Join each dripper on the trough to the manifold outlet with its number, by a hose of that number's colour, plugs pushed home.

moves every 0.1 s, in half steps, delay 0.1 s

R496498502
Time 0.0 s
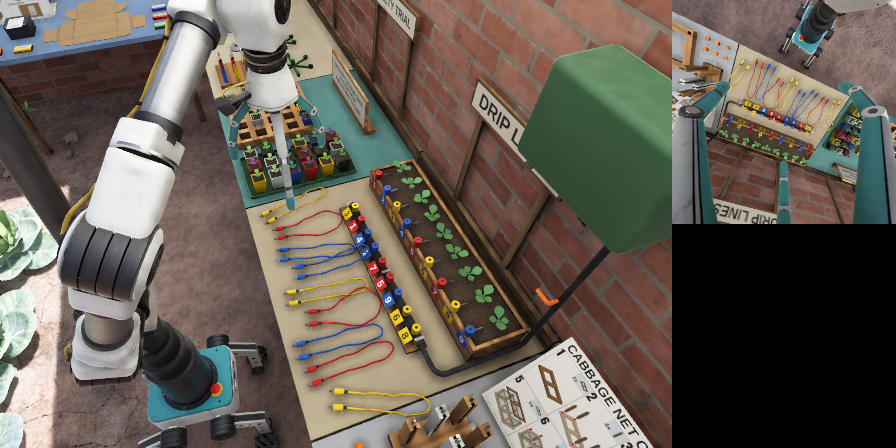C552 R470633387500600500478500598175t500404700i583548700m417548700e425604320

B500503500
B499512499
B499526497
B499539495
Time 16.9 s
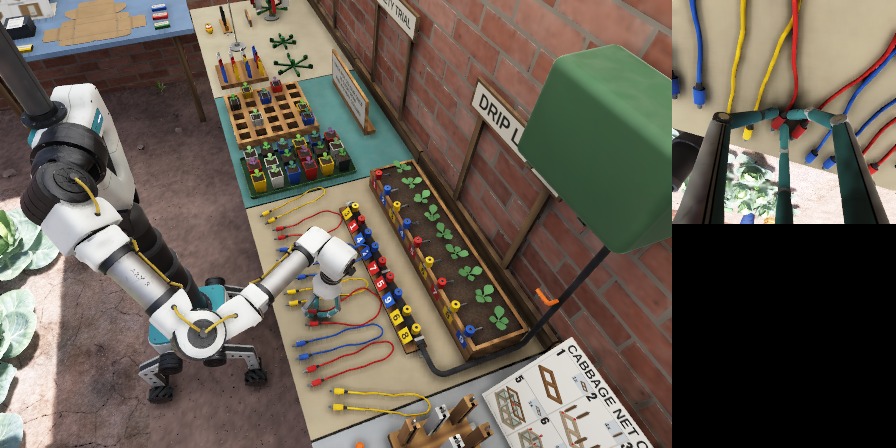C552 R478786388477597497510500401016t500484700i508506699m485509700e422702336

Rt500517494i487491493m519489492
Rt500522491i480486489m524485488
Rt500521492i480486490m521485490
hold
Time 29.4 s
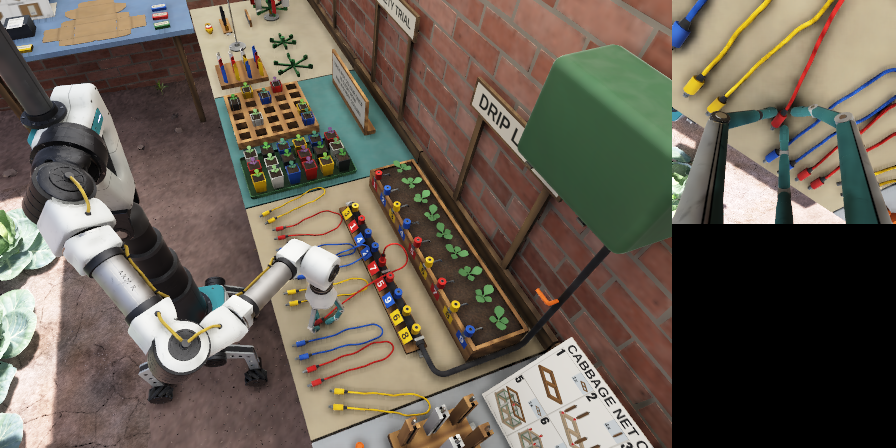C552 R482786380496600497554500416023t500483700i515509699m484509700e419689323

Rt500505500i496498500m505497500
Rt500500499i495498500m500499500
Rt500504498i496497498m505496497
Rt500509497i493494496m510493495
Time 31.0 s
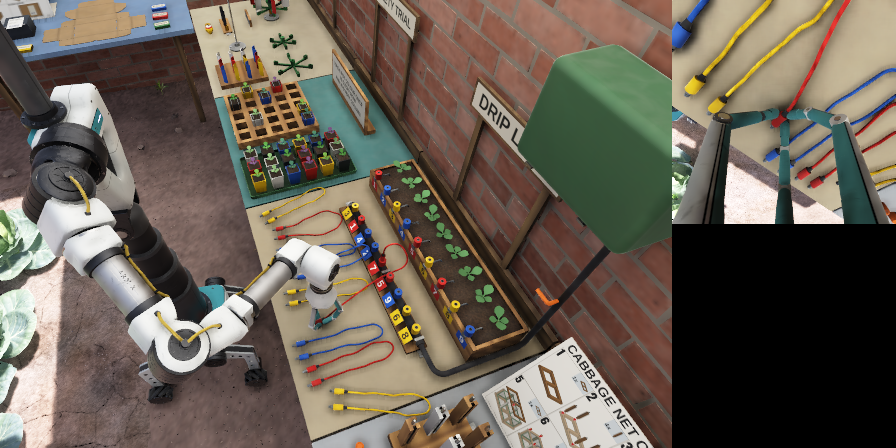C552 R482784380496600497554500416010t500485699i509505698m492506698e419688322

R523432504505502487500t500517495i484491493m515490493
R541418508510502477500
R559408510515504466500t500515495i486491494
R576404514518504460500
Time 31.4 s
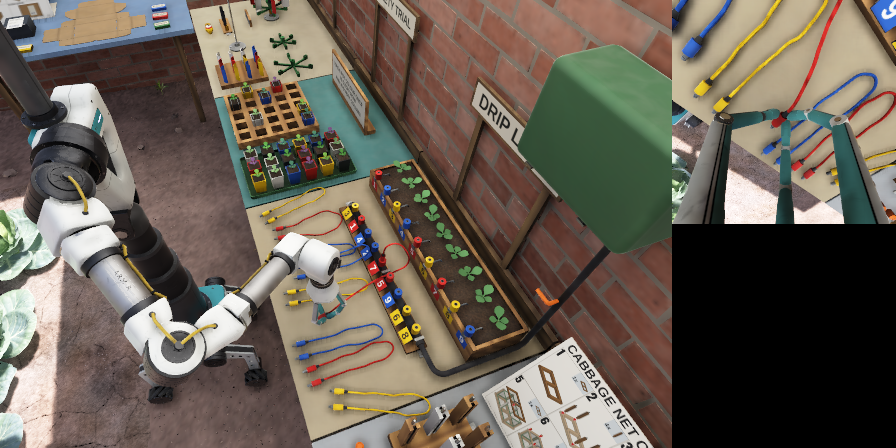C552 R487773381505600501553498415009t500486699i508507698m494507697e418684319

R586402515519504454500
R590402517519504452500
R592402517519504450500
R592402515521504450500m511489495e479480476
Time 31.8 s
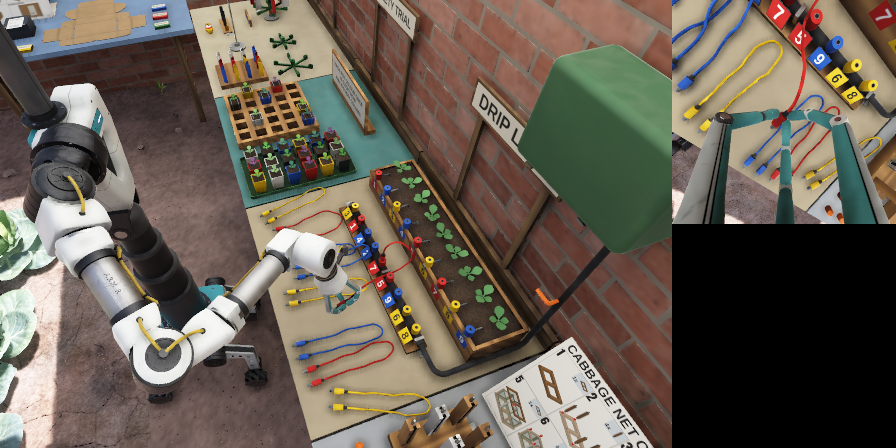C552 R503759384529595511550494414009t500486699i508507698m494507697e415681315

R592404517521504450500
R592408517521504450500
R596416518521504450500
R603430520521506452500
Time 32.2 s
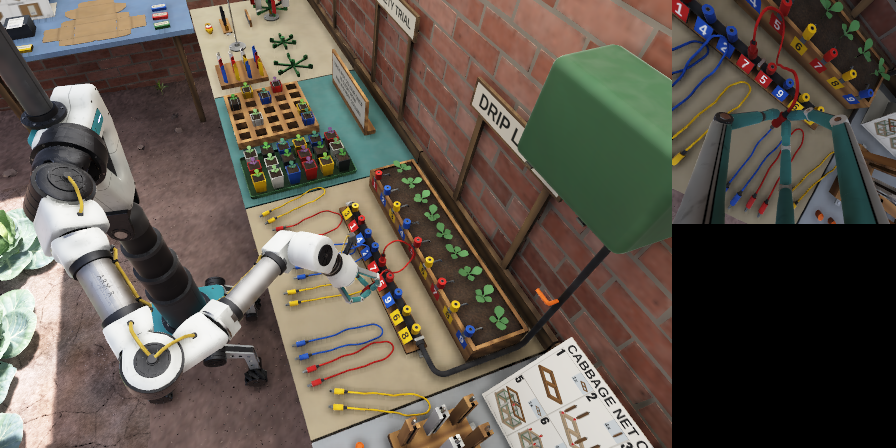C552 R519744387552583520546492412009t500486699i508507698m494507697e412679313

R611448523521504450500t500516494i485489493m513488494
R619466524521504450500t500519493i482487491m516487492
R623480523521504450500t500521492i480486490m518485491e515566545
R627488525521504450500t500521492i478485489m519485490e518582560
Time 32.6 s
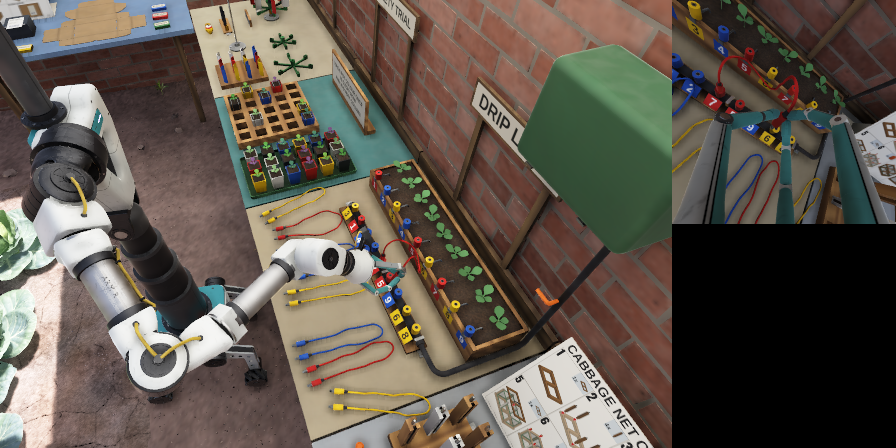C552 R539736391572564527542491410009t500487699i508507698m495507697e414686317

R623500527521506450500e516598577
R618516528519506450500e512622601
R603538528517504454500
R587556523516504460500
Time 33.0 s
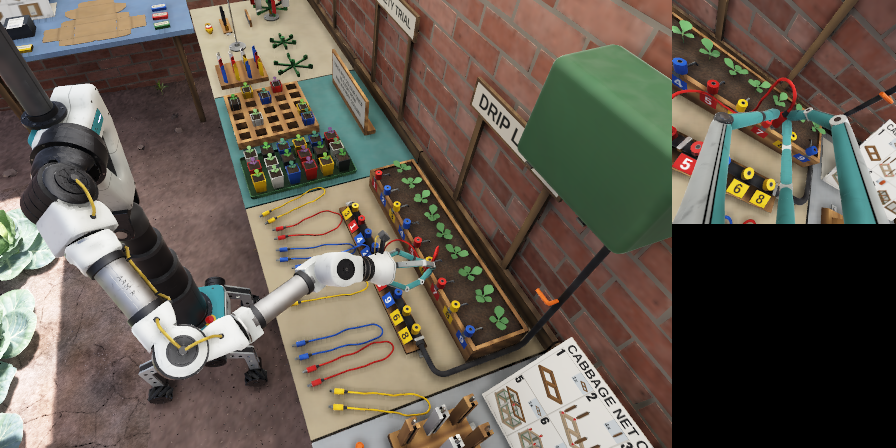C552 R559735395586541530537490408008t500487699i507507698m497507697e417702330

R564568517513504469500
R542570514
R521562510
R509544505501502494500t500518494i482488492m514487493
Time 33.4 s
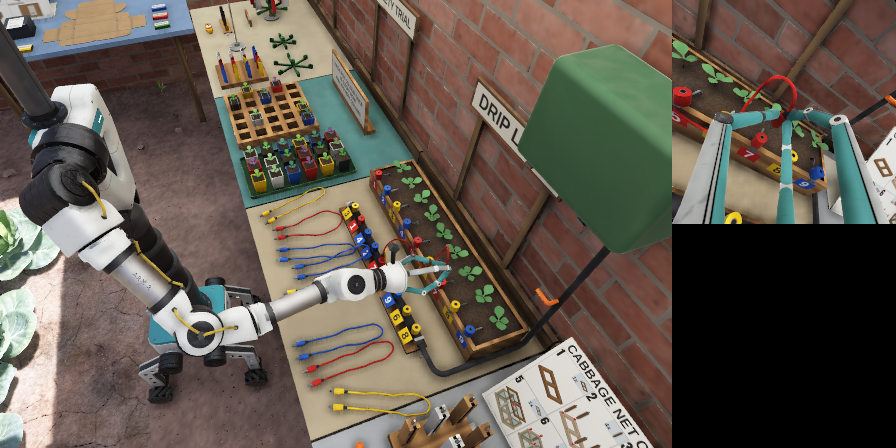C552 R568745398591528531535491407008t500487699i507507698m497507697e416717348

R502528504t500515495i486490494m510489495
hold
hold
hold
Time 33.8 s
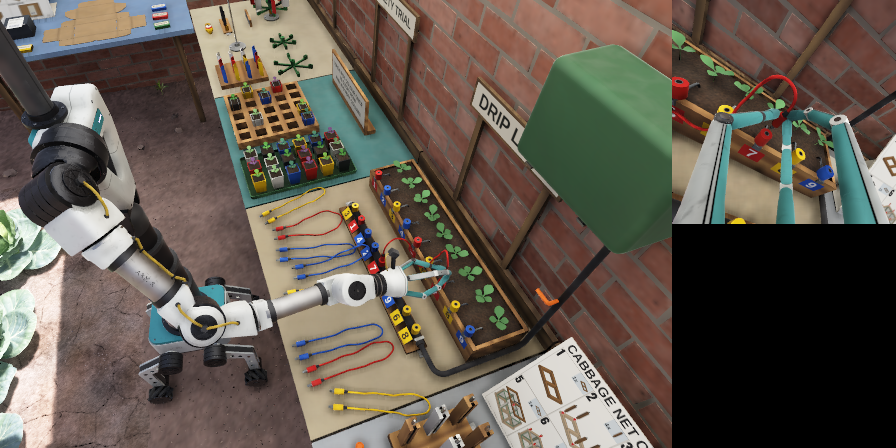C552 R569749398591526531534491407009t500486699i508507698m496508697e415721353

hold
R498500502498500502500t500518493i482488491m513487493
R498506502494498505500t500519493i480486490m515486492
R500514502493498507500t500520493m516485492
R498520500493498507500
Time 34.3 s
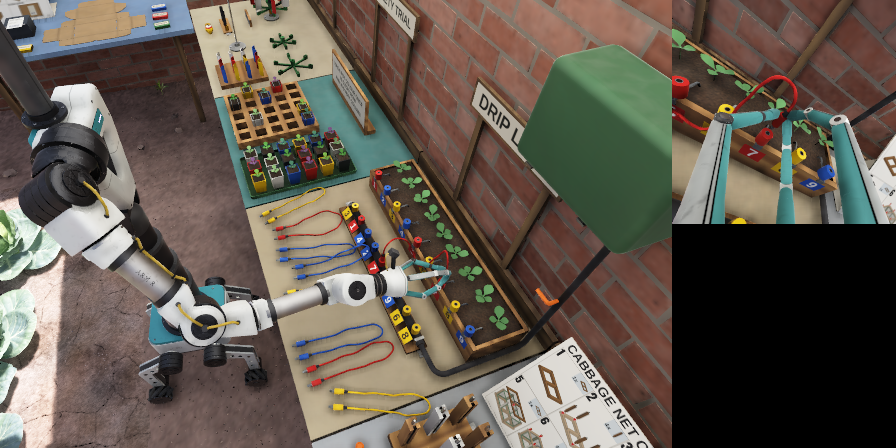C552 R569750398591528531535490407008t500487699i508507698m496508697e416719352

R498524500
R496524500
R496528500
R496534498t500521492i477485489m516485491
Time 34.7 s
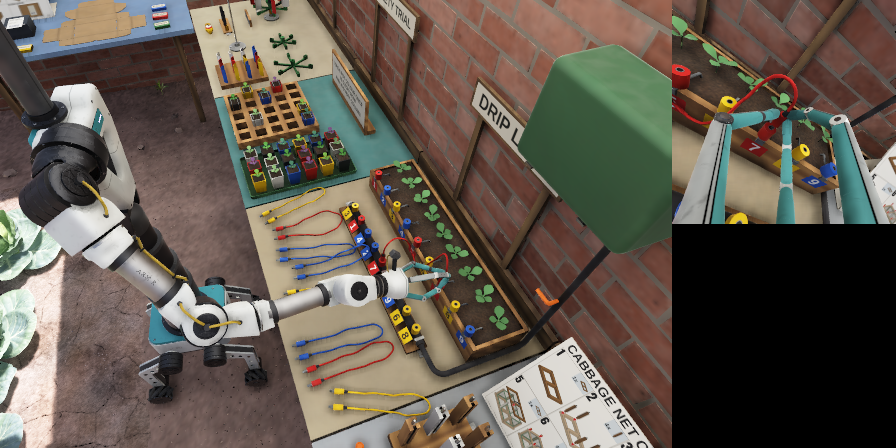C552 R569753398590530531536489407008t500487699i509506698m498508697e417719353

R497542494t500524490i472484486m518483489
R497550490498500504500t500527489i467483483m518481488
R497552486t500528488i467482483m520480487
R498552480
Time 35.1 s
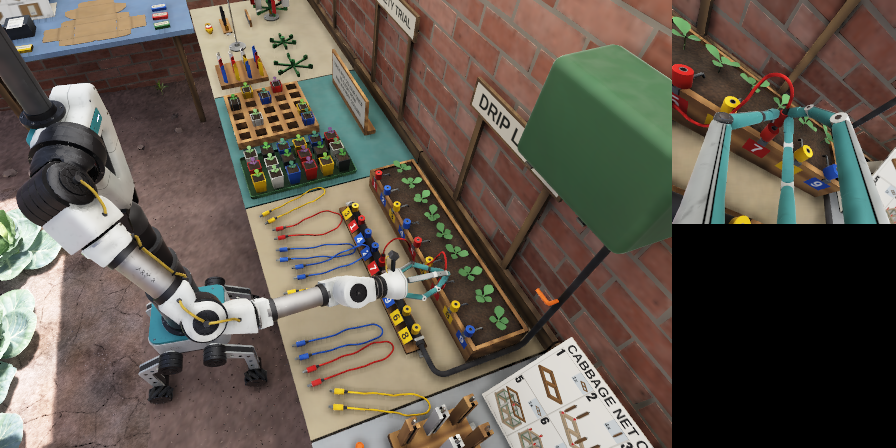C552 R569754400590529532537489408011t500486699i514504699m506506694e417720355

R500540480m514482490
R498520484t500527489i462487482m509484492
Rt500520492i457489480m503487496
Rt500518492i457489481m502489497
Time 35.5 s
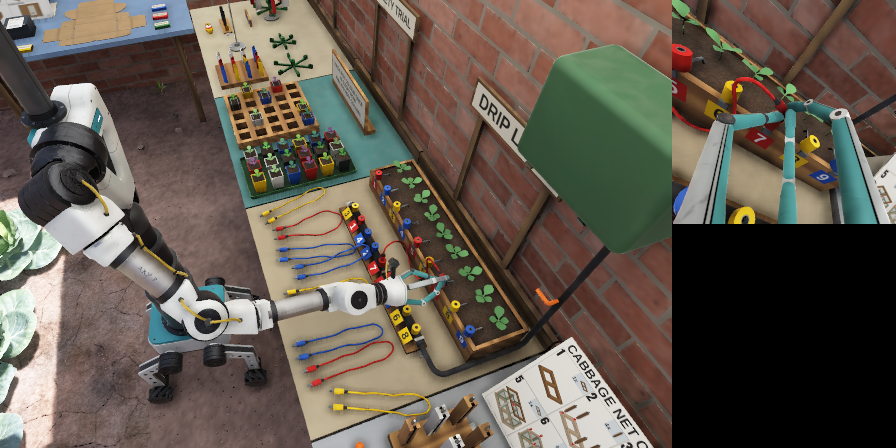C552 R569760397590530532537489408015t500497695i521498700m517497686e416721356

R497506490t500514494m500497500
hold
hold
R499496490496502504500i456490481
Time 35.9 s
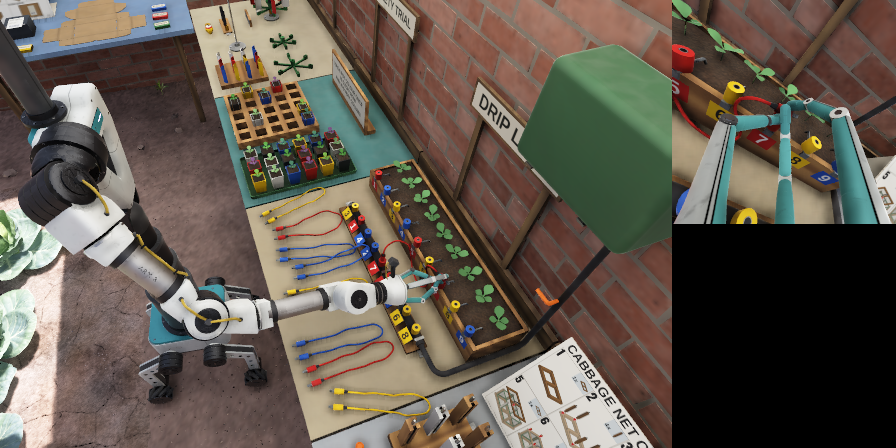C552 R569760398590531532537489408016t500499694i521498700m519491685e416721356

R499482490495502509500
R501460492493500515500
R500436498492498521500e547396409
R492426503489498525500t500511495i456487480e558364400
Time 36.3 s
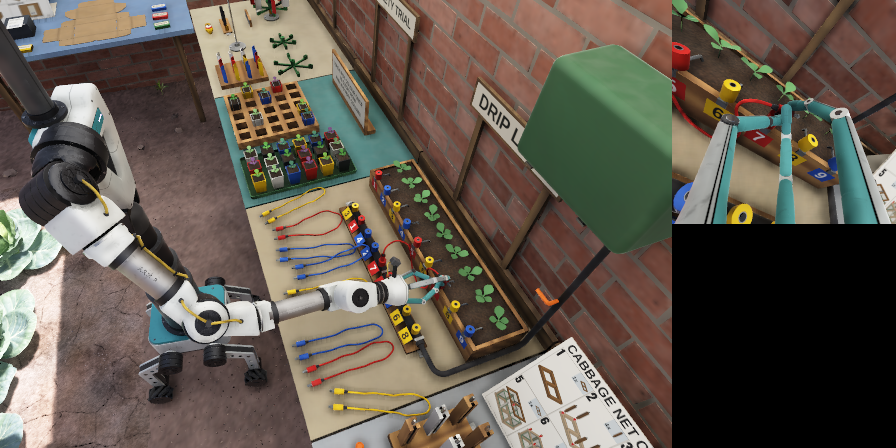C552 R570756396588536531537489408016t500503693i521500700m520493685e420714348

R480432500487498531500
R455456493484498538500
R432480487482498542500
R406506486481496546500
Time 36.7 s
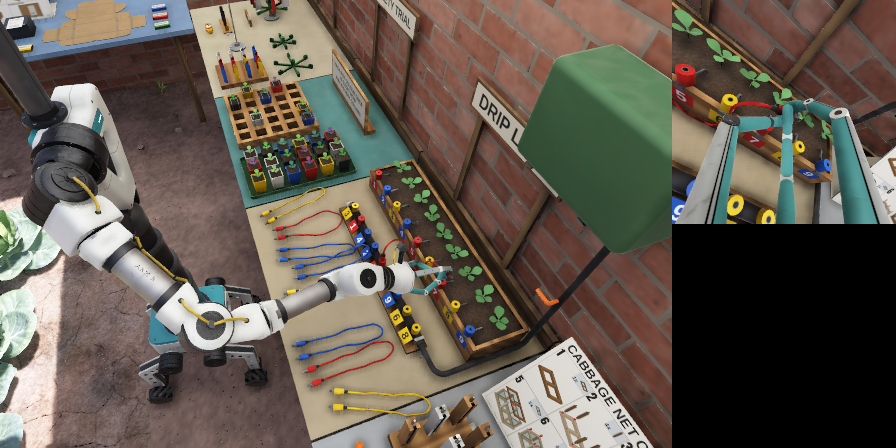C552 R567749396582550529539488409018t500504692i521499700m520494685e427692334

R390522487481496548500
R382530488481494550500e501418456
R380532490481494550500e503430468
R382532490481496550500
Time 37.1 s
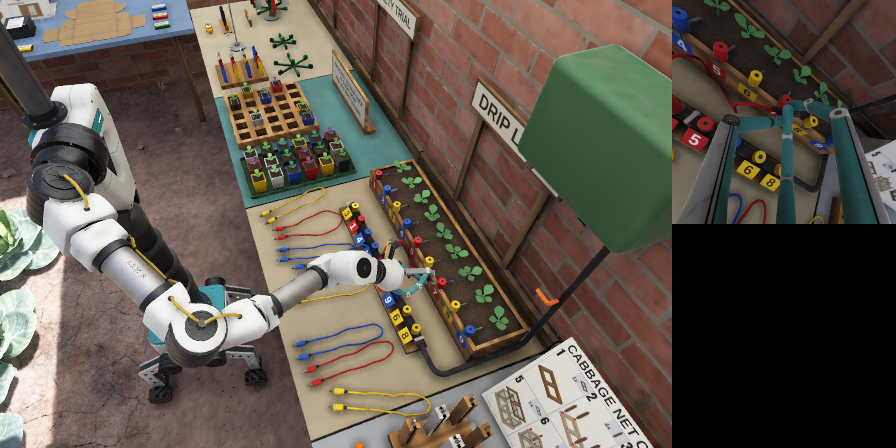C552 R550753393566571524544489411018t500505692i521499700m520494685e427679326

R384532490481496550500
R388532489481496548500
R394534491481496546500
R407538494482496542500
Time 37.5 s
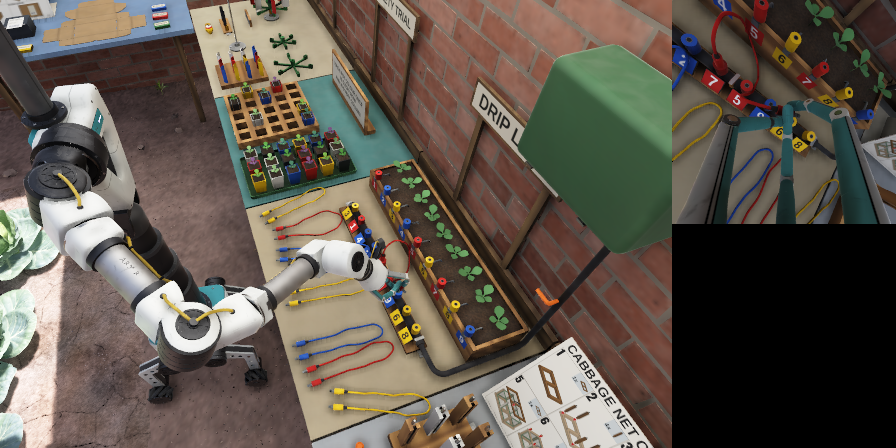C552 R531760391546587517548492412018t500505692i521499700m520494685e427674324

R421540494484496538500
R433542495486496536500e520492520
R441542496487496531500
R443544496487498531500
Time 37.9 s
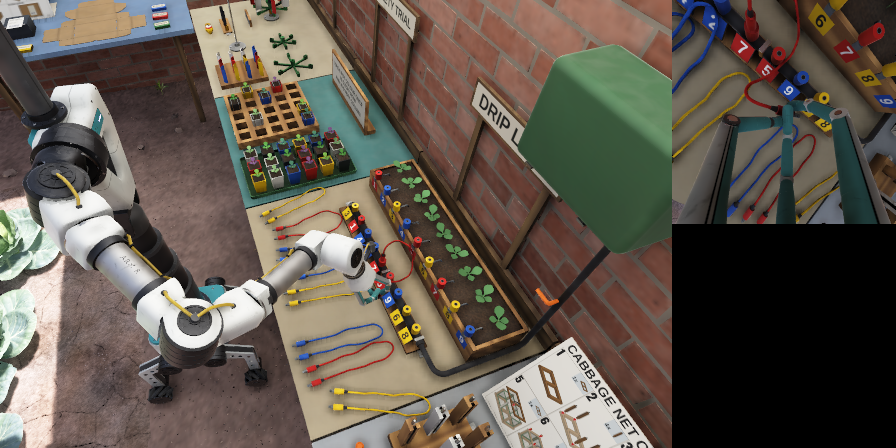C552 R518767389527596510551495414018t500505692i521499700m520494685e430672326

R445544496487498529500
R443546498489498529500
R445546498489498529500
R445544496489498527500
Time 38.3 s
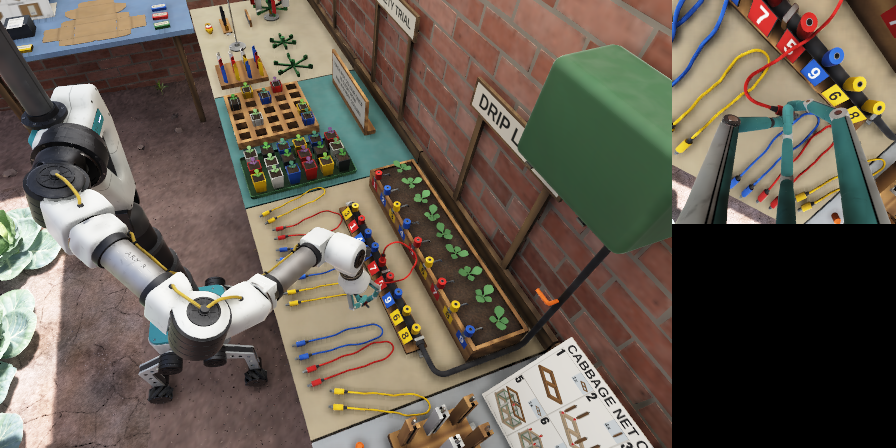C552 R509775387512599504553497415018t500505692i521499700m521495685e432674330

R449542497489498525500
R457534496490498521500
R468526499494498517500
R480514498
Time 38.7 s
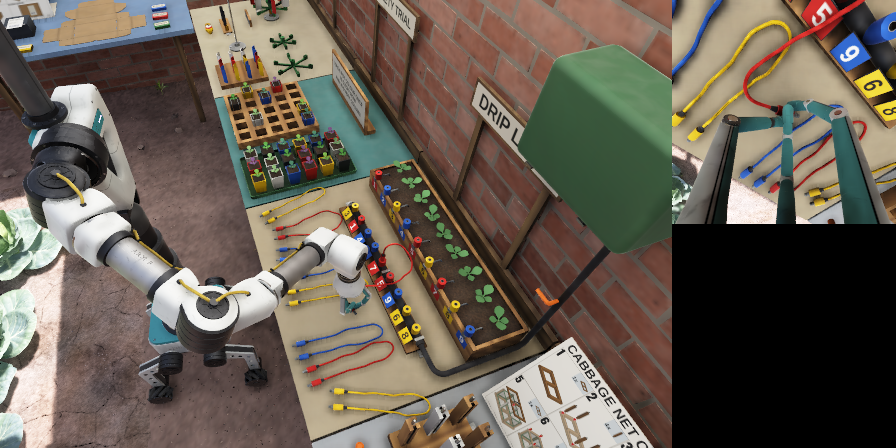C552 R501781386499600499554500416018t500505692i521499700m521495685e434676334

hold
R494500501498500502500
hold
hold
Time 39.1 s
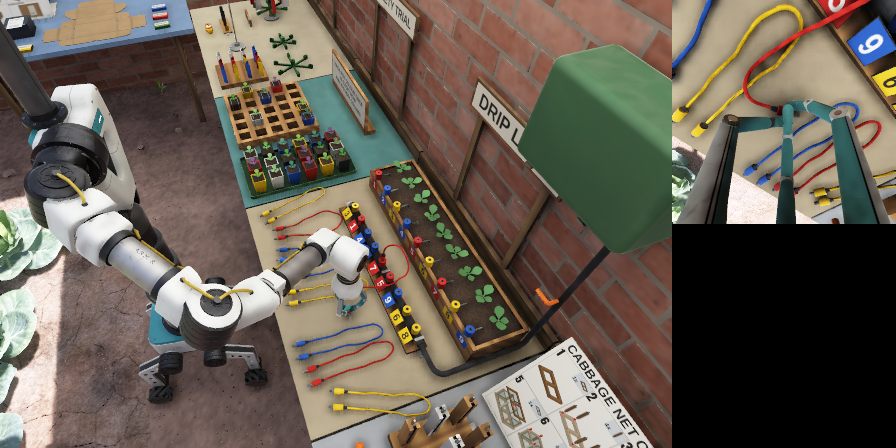C552 R499783386495600498554500416018t500505692i521499700m521495685e435677335

hold
Rt500507497i458487481m497496501
Rt500498501i468493487m488502506
Rt500480505i488504495m470512512
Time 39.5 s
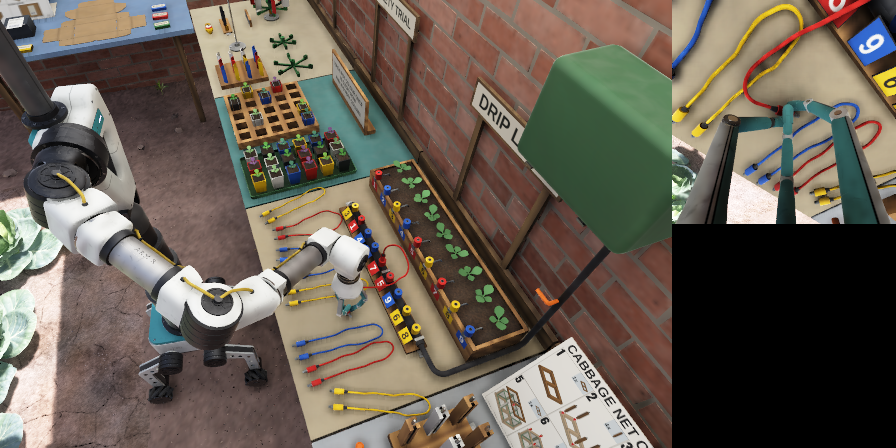C552 R499783386495600497554500416018t500504692i521498700m520495685e435677335

Rt500468507i503513499m457520514
Rt500469506i505515499m457519513
Ri510511502m479510505
Rt500497501m494502501
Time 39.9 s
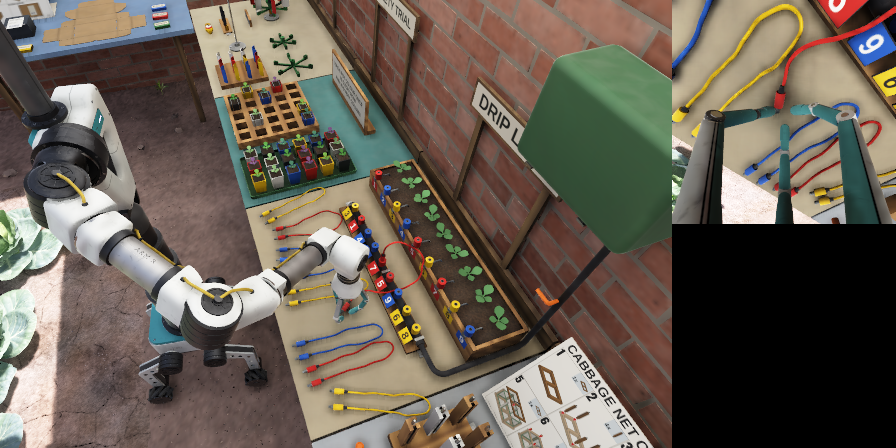C552 R499783386495600497554500416042t500471699i524511699m477513699e435677335

Rt500501500i500502500
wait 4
R498486502
R498472502
R498452502
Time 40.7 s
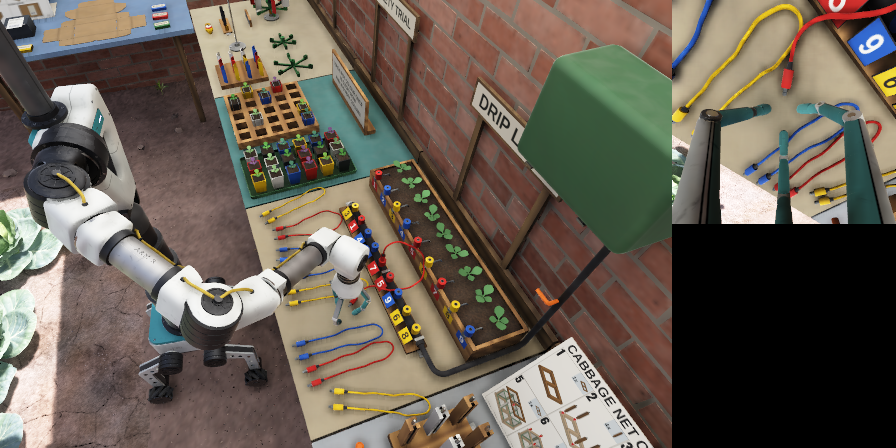C552 R499782386495600497554500416045t500471699i525515699m475514700e435676334

R498438500e499470486
R498428500
R498424500
R496434502
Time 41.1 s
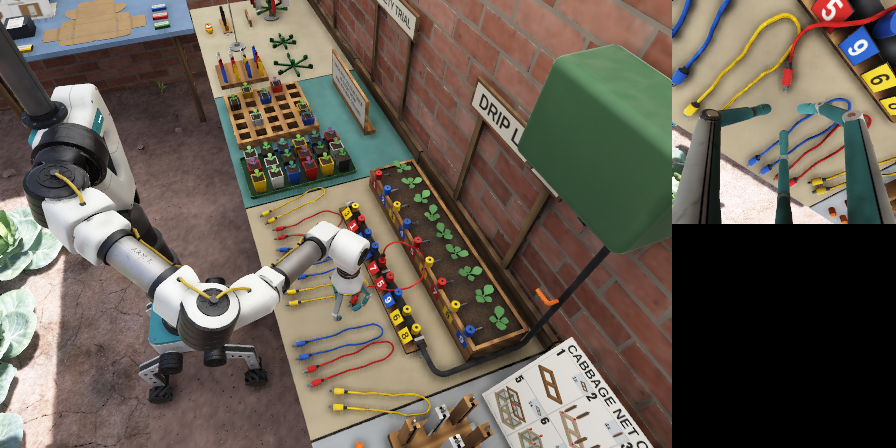C552 R499774386495600497554500416045t500471699i525515699m475514700e434671332

R498444502
R496464502
hold
hold
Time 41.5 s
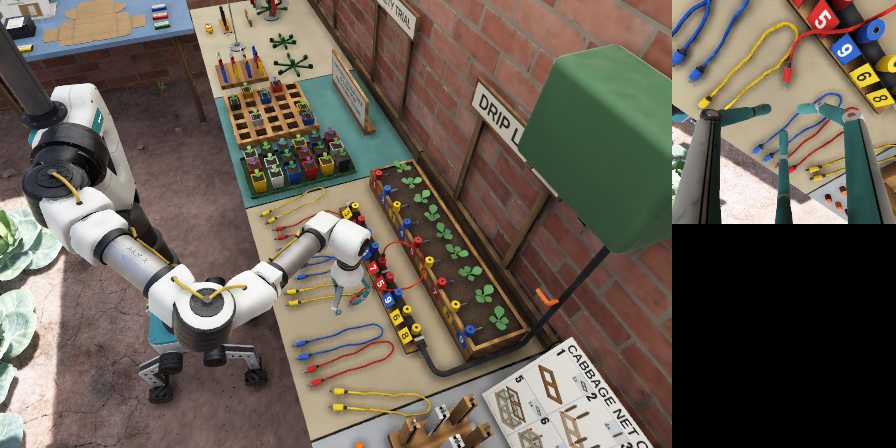C552 R499766386495600497554500416045t500471699i525515699m475514700e434669331

hold
hold
R503496510498496500500t500502500i499499500m503499500
R512496519496490502500i497498499m504498499
R524494536495480507500t500509498i489493497m512494497
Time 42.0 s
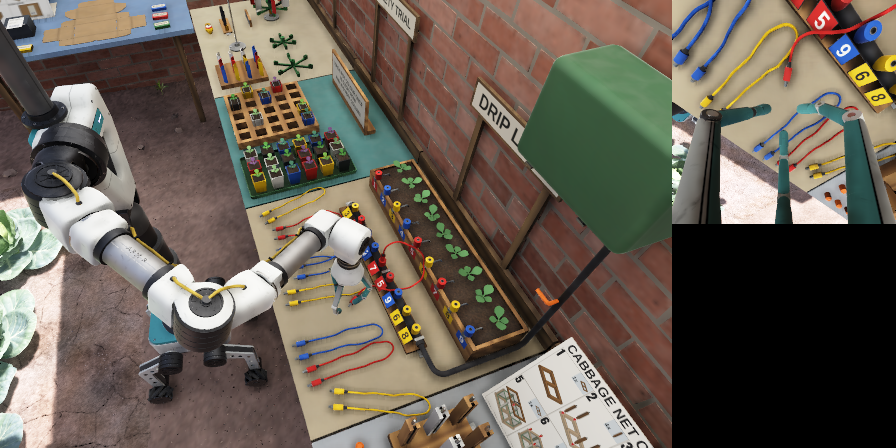C552 R499765386495600497555500416043t500472699i524514699m476514699e435669332

R535494549491472509500t500504500i497498501m503499500
R543500562489464511500t500502500i499499501m502499500
R545510568487460511500t500509498i490494497m511493497
R543524562489462511500t500500501i501501501m498501501
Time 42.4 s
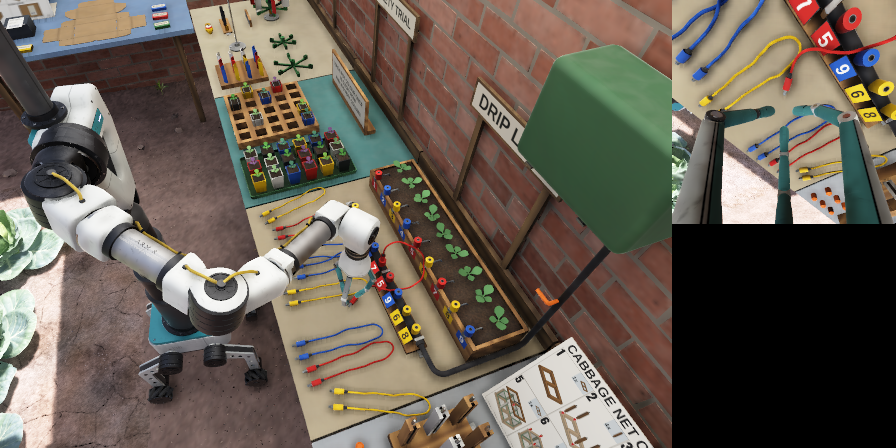C552 R504765393491599492566500425030t500478699i519511699m483510698e442670345

R536538553491468509500e539520607
R522550534493476507500e525526584
R510554519i502501500e512526557
R503548508
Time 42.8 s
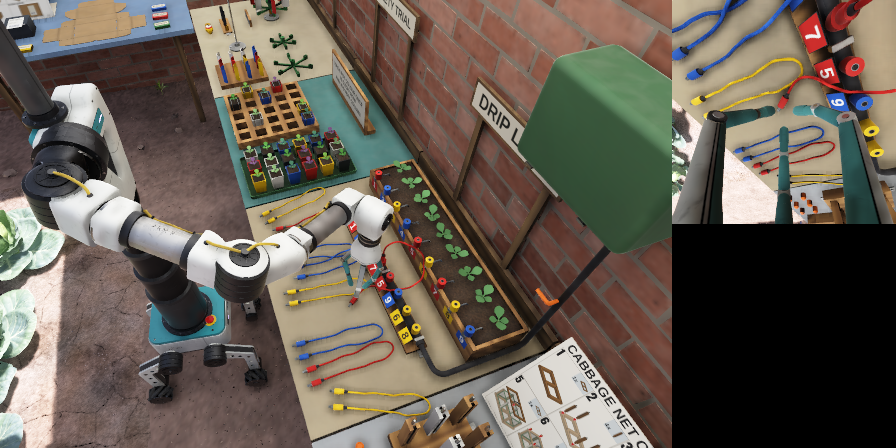C552 R510771400488598485578500437033t500477700i520512700m480511699e447673360

R498536502
hold
hold
hold
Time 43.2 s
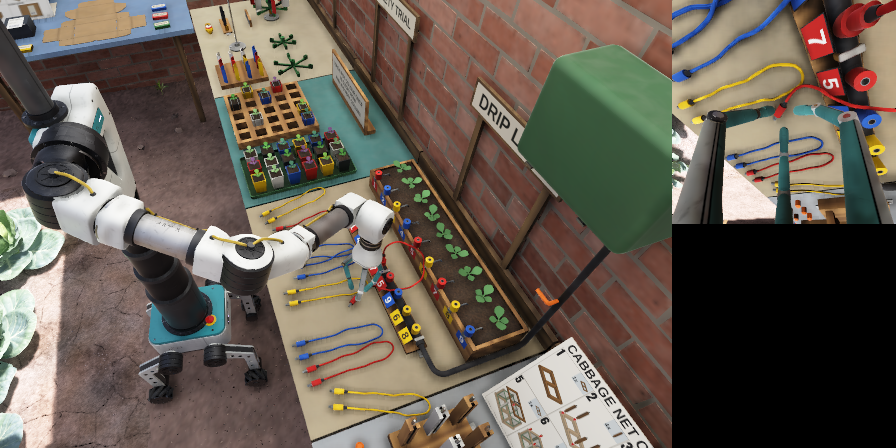C552 R510777401487598484579500439033t500477700i520512699m480512699e447675362

hold
hold
R496506498
R496514498500498500500
R494526497
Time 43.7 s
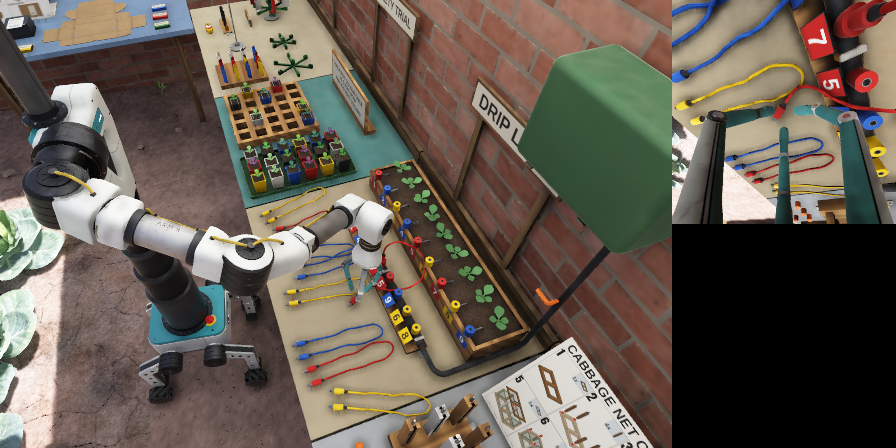C552 R510778400488598484579500439033t500477700i520512699m480512699e447676361

R494536497
R491538495
R493536495
R494528497
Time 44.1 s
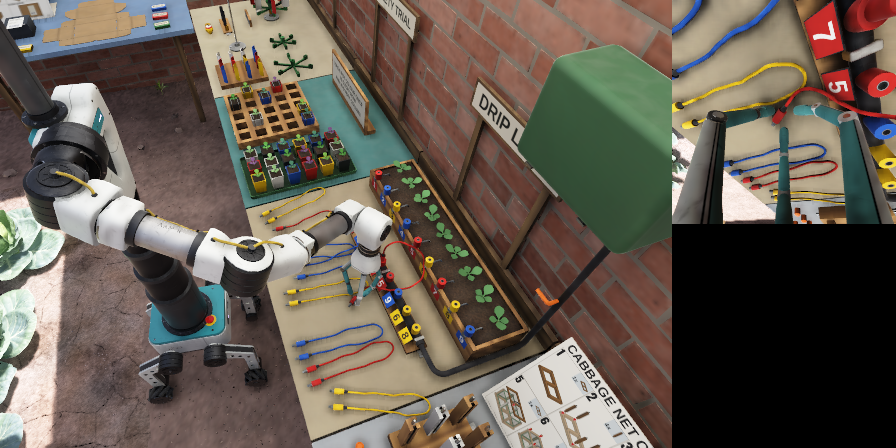C552 R509784399488598484580500439033t500477700i520512699m480512699e446679362

R494522497498500500500
hold
hold
Rt500504500i500500502m502499500
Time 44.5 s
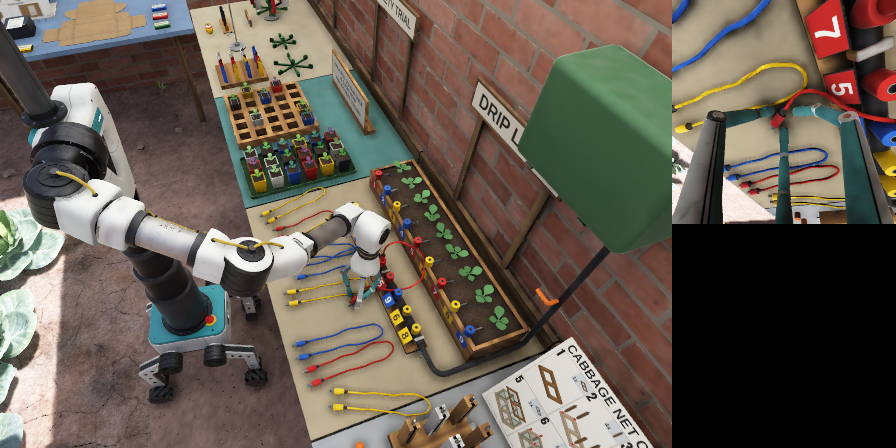C552 R509786399488598484580500439032t500477700i519511698m480512699e446680363

Rt500506500i499499502m504497500
Rt500506500i499498502
Rt500506500i498498501m504498500
Rt500506500i498498501m504498500
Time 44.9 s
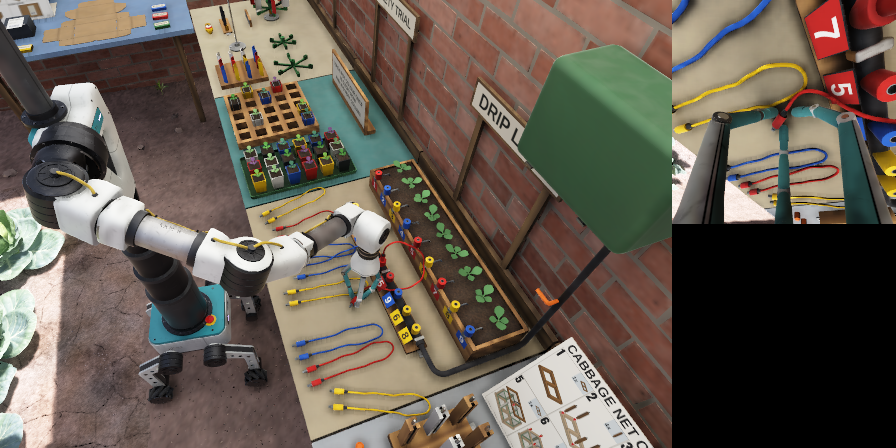C552 R509786399488598484580499439022t500484700i515510698m484509700e446680363

R494506499t500501499i499498501m501500500
Ri499499502
Ri499499502m499499500
Ri499499502
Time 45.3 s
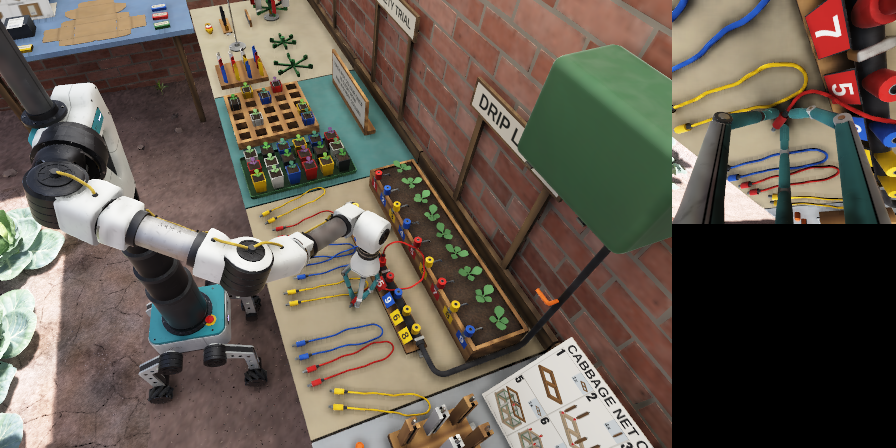C552 R509786399488598484580500439018t500485699i511507698m485510700e446680363

Rt500499500i499498501
Rt500504499i499498500m506496498
Rt500513496i490493496m516491494
Rt500520493i482488492m524486490
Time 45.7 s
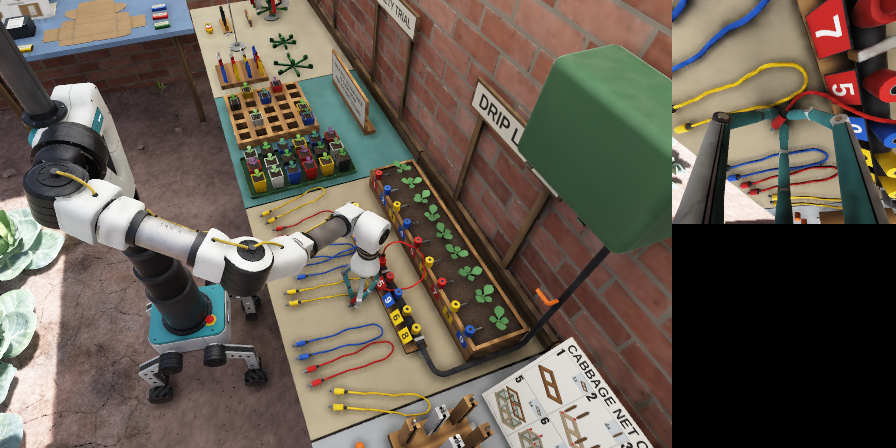C552 R509787399488598484580500439013t500485699i508506698m489508698e446681364

Rt500521492i480486490
Rm511486494
Rt500519493i482485491m509486495
Rm509485495
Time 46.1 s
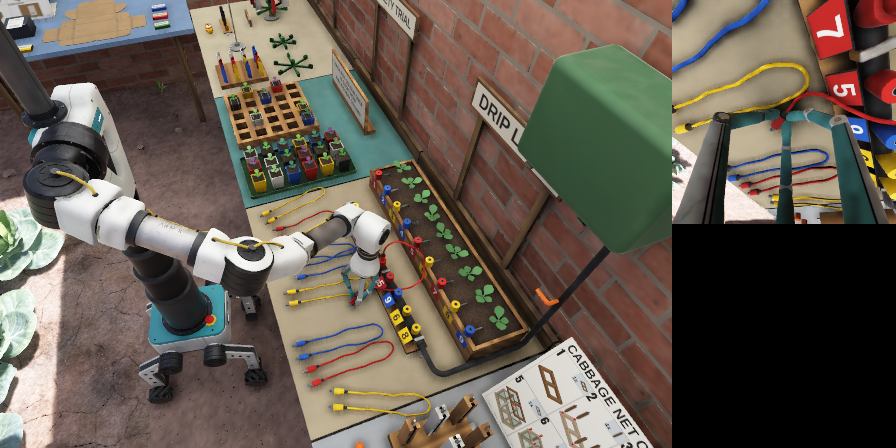C552 R509787399488598484580500439008t500486698i506506697m495507697e446681364

hold
Ri484484491
Rm509484495
hold
R496500498i484483491m508483495
R496494498
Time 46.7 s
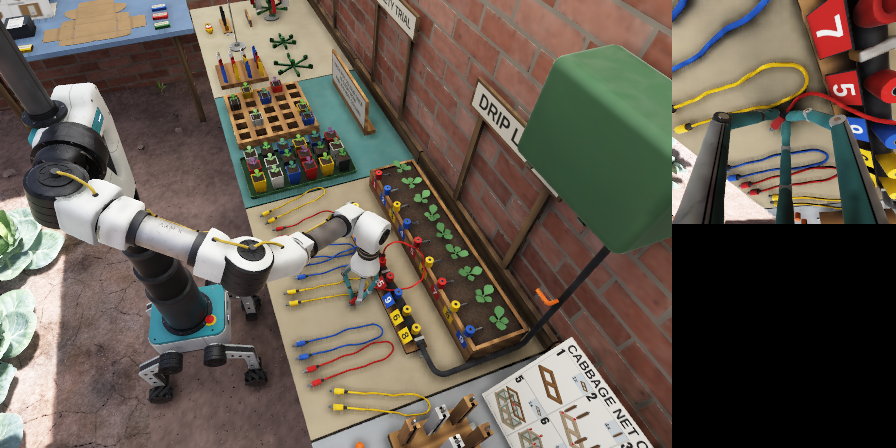C552 R509787399488598484580500439008t500486698i506505697m494507697e446681364

R496484498
R498464498502500498500t500521493i481488491m518487491
R502442498505502493500t500518494i485490493m515490493e498466460
R507422493510504485500t500515495i489492495m511492495
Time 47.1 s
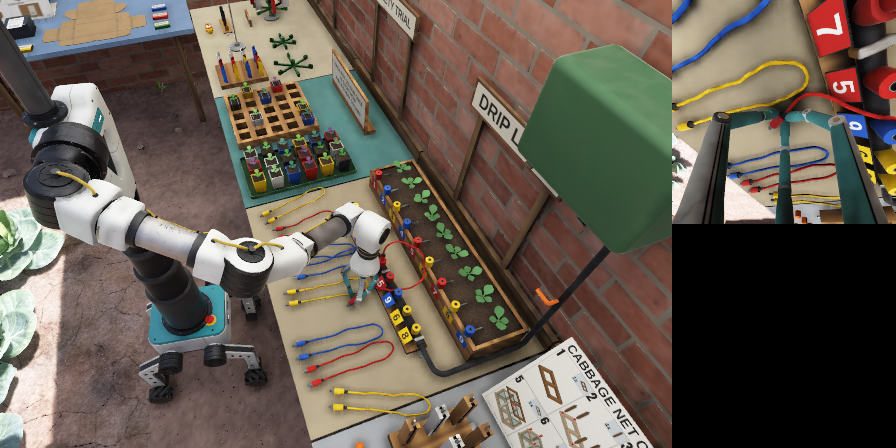C552 R509783399488598484580500439007t500486699i505506697m494507697e446679361

R511412489516508476500
R516406484521510468500t500516495i488490494m512490494
R518402482524512463500t500518494i485488492m514488493
R520400482526512461500t500520493i482487491m517487492
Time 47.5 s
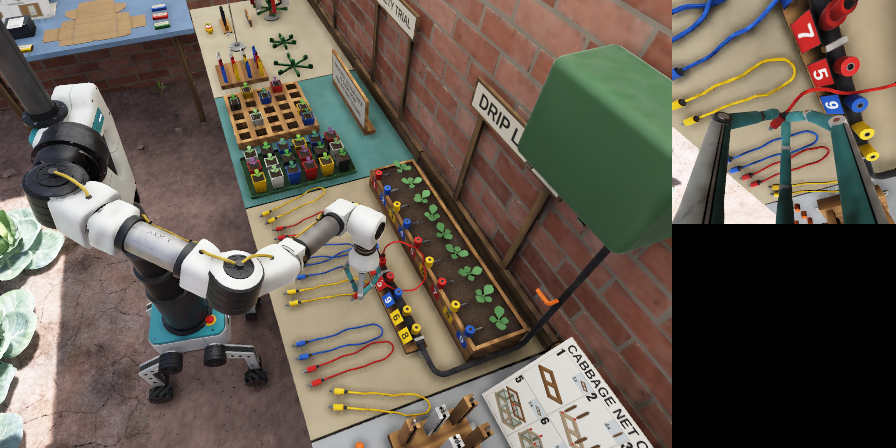C552 R512770397502600494576494436008t500486699i505506697m494507697e442672345

R520400480528512459500t500518494i485488492m514488493
R520400482528512459500t500520493i483487491m516487492e437472398
R520402480528512457500t500521492i481486490m517486491e434476404
R522402482528512457500t500515495i489491494m510490495e433478412
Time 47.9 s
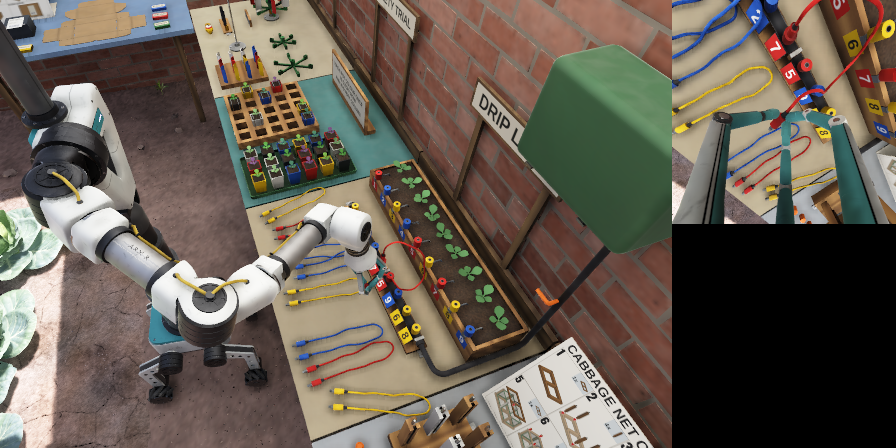C552 R518755395524597507570488430007t500486699i505506697m495507697e433667329

R522406482528512459500t500516495i488490494m511490495e434486422
R529414485528512459500t500515495i489490494m510490495e437492432
R539426488528512459500
R554446494528512457500
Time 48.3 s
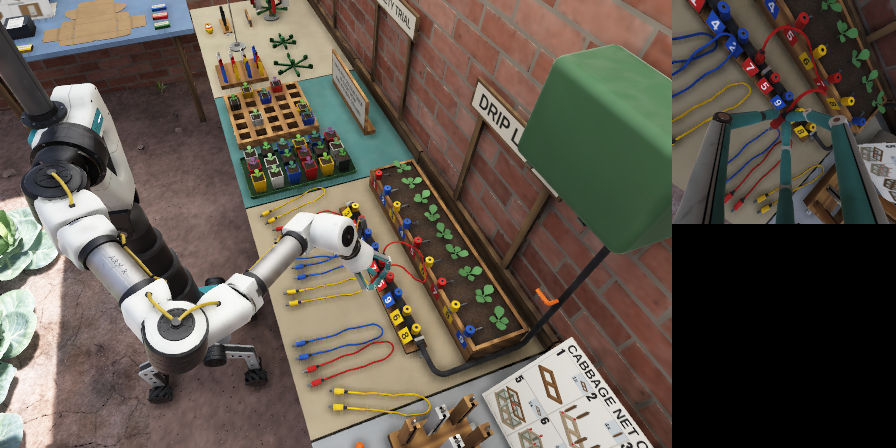C552 R524741393545587519562484423008t500486699i505506697m495507697e424665318

R570464499528512457500
R581478504530512457500
R589488505528512457500t500517494i486489493m512489494
R591492509530512457500t500519493i483488491m515487492
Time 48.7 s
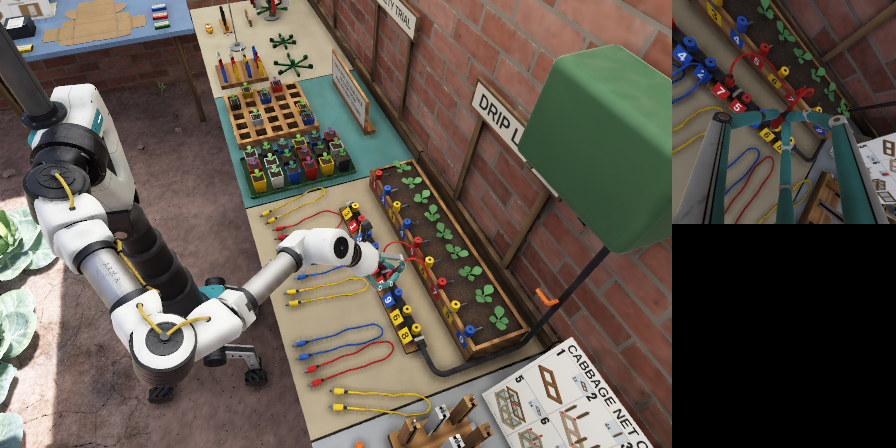C552 R537736393564572527553484417008t500486699i505506697m495507697e420670316

R591494509528512455500t500521492i481486490m517486491
R590500511528512455500
R588506513528512455500
R584520517528512457500
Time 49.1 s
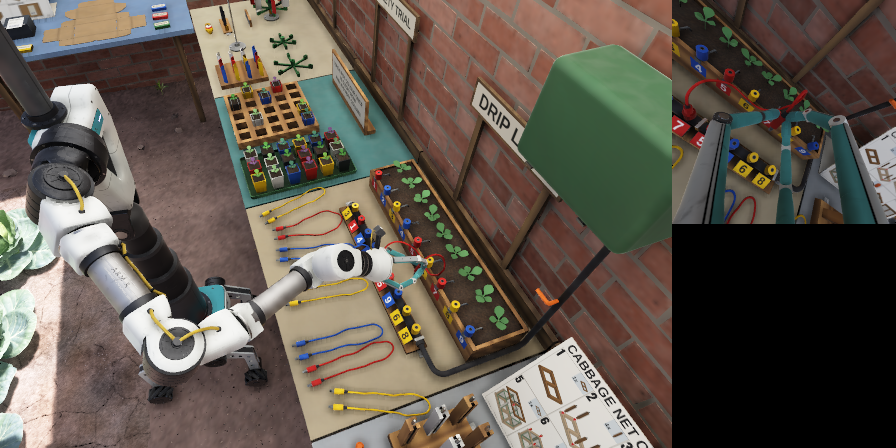C552 R553734395580551532544486411007t500486698i505506697m495507697e420684321

R580536518528512457500e474690619
R570552513524512461500e465698650
R557566506521512468500
R538572498514510476500
